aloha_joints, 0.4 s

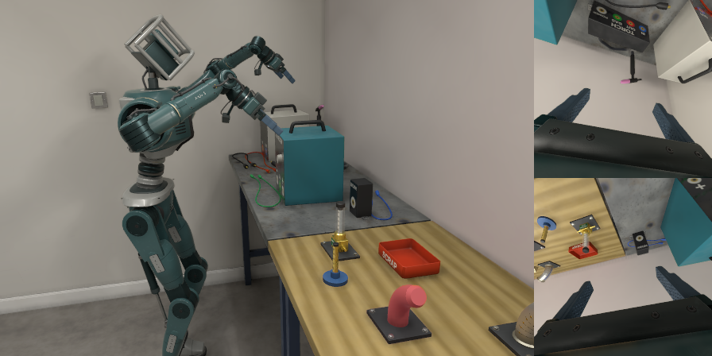R joints 108 77 -82 118 81 -73 35, 492 -319 1248, 70 11 -70, -16 99 0, 110. L joints 131 51 -101 94 74 -95 57, 545 348 1350, 60 38 -70, -41 90 13, 110. Torso joints 476. Base. Camera 502 -1585 1487, -3 95 -30, 100 2 -3
[2.292, 0.887, -1.758, 1.637, 1.288, -1.661, 0.995, 1.00, 1.892, 1.335, -1.426, 2.064, 1.411, -1.277, 0.613, 1.00, 0.476, 0.000, 0.000, 0.000]

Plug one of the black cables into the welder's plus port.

[2.435, 0.839, -1.904, 1.592, 1.345, -1.829, 1.300, 1.00, 1.891, 1.336, -1.426, 2.064, 1.410, -1.277, 0.613, 1.00, 0.476, 0.000, 0.000, 0.000]
